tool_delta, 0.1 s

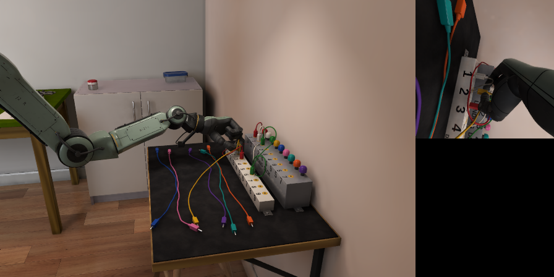R 122 462 1057, 76 48 -44, 55 -12 83, 0, tips 21 43 128, 24 67 132, 8 54 76, -14 52 67. Base. Camera 529, 0 38 93, 100 0 0

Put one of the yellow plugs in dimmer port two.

R504500502500500500501t502510496i502488493m500500500r500500500
